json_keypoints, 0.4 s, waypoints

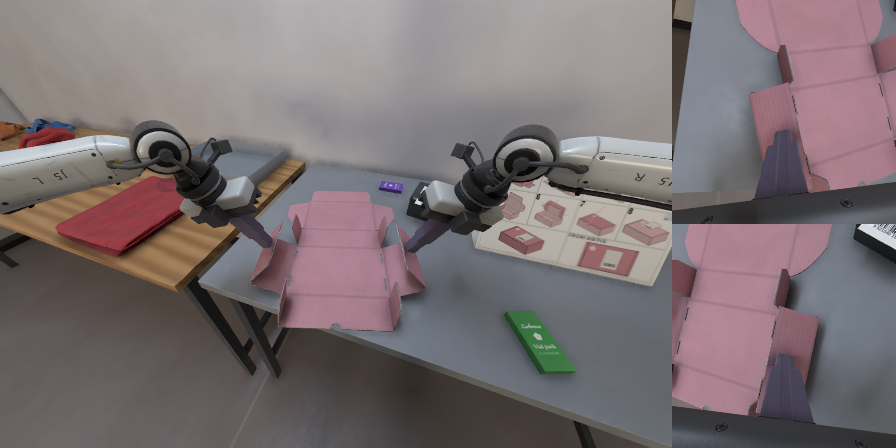R 506 -171 879, 25 30 -92, 4 -95 -30, 0. L 520 161 879, 22 -32 -92, -11 -95 30, 0. Base. Head 0 40. Camera 155 0 1236, 77 0 -64, 0 -100 0
{"right": {"points": [476.4, -207.4, 989.2, 505.6, -161.6, 881.7, 506.3, -180.7, 875.6]}, "left": {"points": [493.4, 199.2, 989.3, 518.6, 151.4, 881.7, 520.9, 170.3, 875.7]}, "base": [0.0, 0.0, 0.000], "head": [0.001, 0.699]}

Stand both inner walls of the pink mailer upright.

{"right": {"points": [504.8, -146.4, 980.7, 512.2, -83.3, 878.4, 511.9, -101.1, 869.3]}, "left": {"points": [516.5, 136.7, 980.0, 518.7, 73.1, 877.8, 519.8, 90.9, 868.7]}, "base": [0.1, -0.1, 0.000]}
